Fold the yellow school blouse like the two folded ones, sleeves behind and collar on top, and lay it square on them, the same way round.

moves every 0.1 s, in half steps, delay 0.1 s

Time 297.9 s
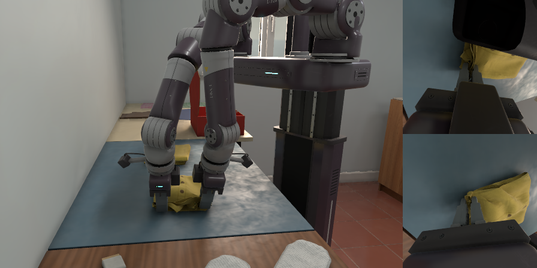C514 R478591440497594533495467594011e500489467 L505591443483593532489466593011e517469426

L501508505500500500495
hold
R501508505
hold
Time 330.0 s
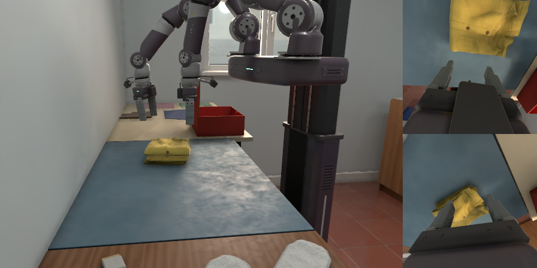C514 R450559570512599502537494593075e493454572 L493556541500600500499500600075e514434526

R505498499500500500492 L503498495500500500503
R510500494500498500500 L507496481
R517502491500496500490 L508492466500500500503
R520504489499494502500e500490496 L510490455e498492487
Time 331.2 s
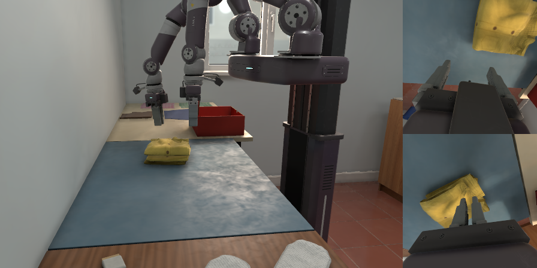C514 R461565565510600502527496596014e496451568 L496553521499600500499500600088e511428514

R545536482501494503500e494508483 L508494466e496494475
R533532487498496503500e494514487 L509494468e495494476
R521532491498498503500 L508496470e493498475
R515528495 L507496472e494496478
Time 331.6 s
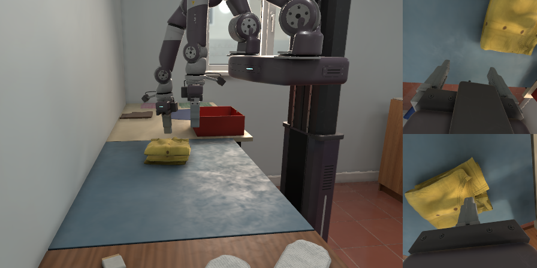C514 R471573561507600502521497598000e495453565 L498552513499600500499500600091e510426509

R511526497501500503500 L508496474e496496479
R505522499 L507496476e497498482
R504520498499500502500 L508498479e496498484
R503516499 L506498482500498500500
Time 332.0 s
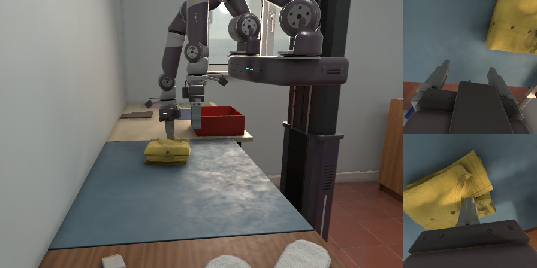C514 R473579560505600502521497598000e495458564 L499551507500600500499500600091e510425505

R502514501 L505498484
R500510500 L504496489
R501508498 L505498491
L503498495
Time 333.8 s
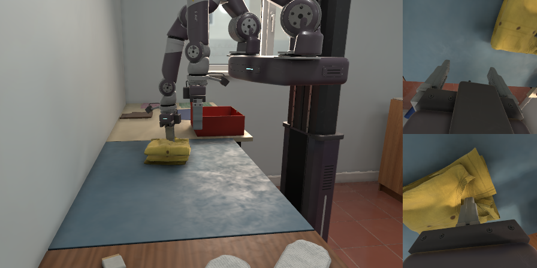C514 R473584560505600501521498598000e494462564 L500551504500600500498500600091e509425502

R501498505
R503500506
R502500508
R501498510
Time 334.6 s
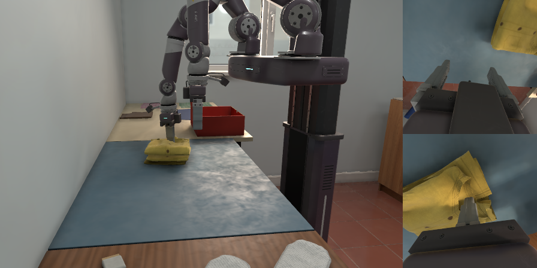C514 R473584563505600501521498598000e493462566 L500551504500600500498500600091e509425502

R501500503
R501502505
R503500506
R503500506
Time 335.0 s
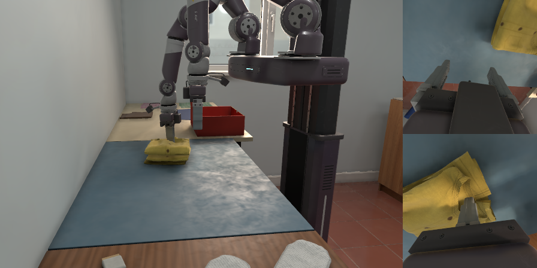C514 R473585563505600501521498598000e493462567 L500551504500600500498500600091e509425502

R501500505
R500498507
R500498507
R503500506
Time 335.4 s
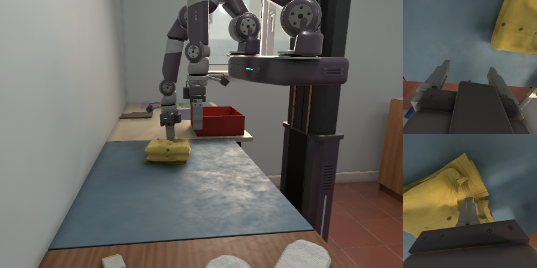C514 R473585565505600501521498598000e493462567 L500551504500600500498500600091e509425502

R501500505
R501498505
hold
hold
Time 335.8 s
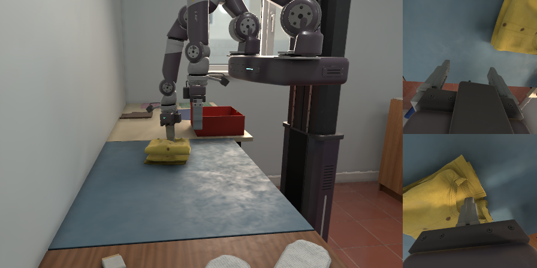C514 R472585566505600501521498598000e493462568 L500551504500600500498500600091e509425502

hold
R503490499
R503480499500502500500
R503472499
R503468499500504500510
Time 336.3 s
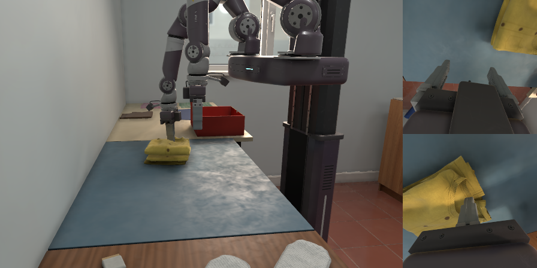C514 R473582566505600501522498598000e493460569 L500551504500600500498500600091e509425502

R500462500500506500506
R501458503500506500512
R500452507500508500500
R497446512500512500535
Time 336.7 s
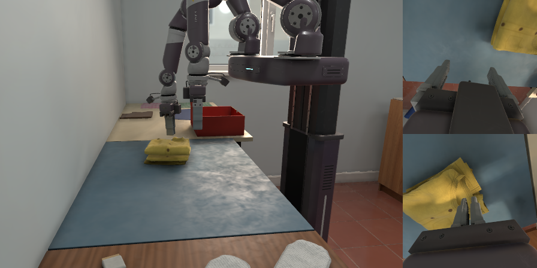C514 R472575567505600501525498597010e495453569 L500551504500600500498500600091e509425502

R493442519501514498500
R491444523501516498540
R490448529501516498517
R493450533501514498521
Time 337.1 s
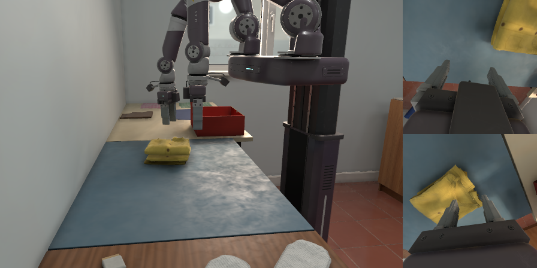C514 R471562571505600500536498593062e498444572 L500551504500600500498500600091e509425502

R491452539500514500500
R491454543500514500511
R491460548501514498500
R488462549501514498508
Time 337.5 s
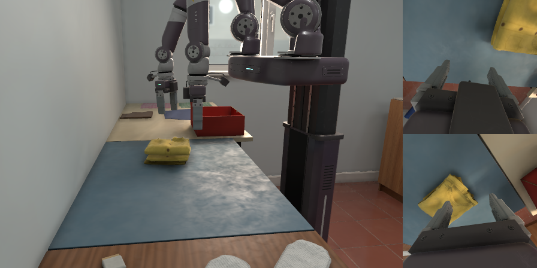C514 R468553580505600499545498589086e501437577 L500551504500600500498500600091e509425502

R489466547500514500500
R489470542500512500500
R497482526
hold
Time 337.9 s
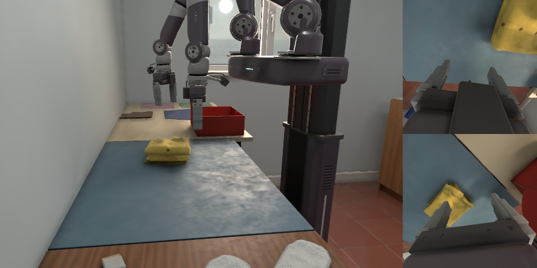C514 R466546590505600498553499585094e503433583 L500551504500600500498500600091e509425502

R503498499 L503498499
hold
hold
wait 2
R504500498
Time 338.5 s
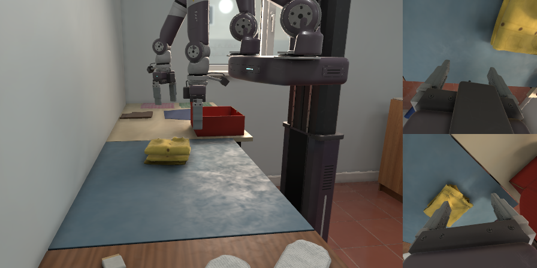C514 R466546590506600499553498585094e503433583 L500551504500600500498500600091e509425502

hold
hold
hold
hold
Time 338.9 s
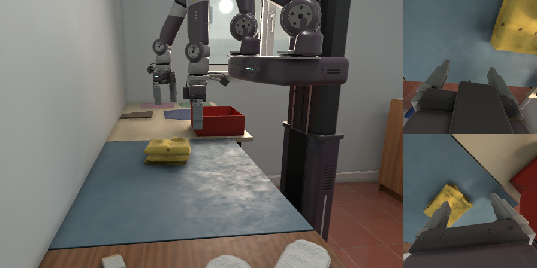C514 R466546590506600499553498585094e503433583 L500551504500600500498500600091e509425502

hold
hold
hold
hold
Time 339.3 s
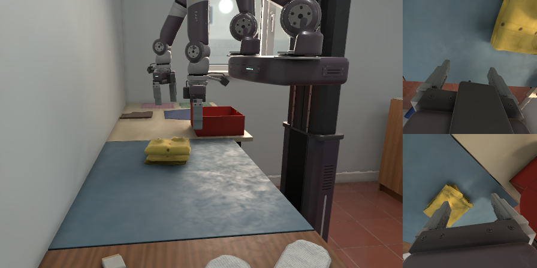C514 R466546590506600499553498585094e503433583 L500551504500600500498500600091e509425502

hold
hold
hold
hold
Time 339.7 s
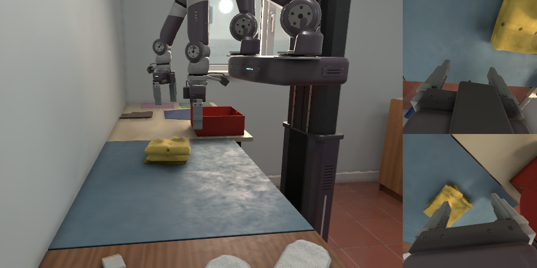C514 R466546590506600499553498585094e503433583 L500551504500600500498500600091e509425502

done
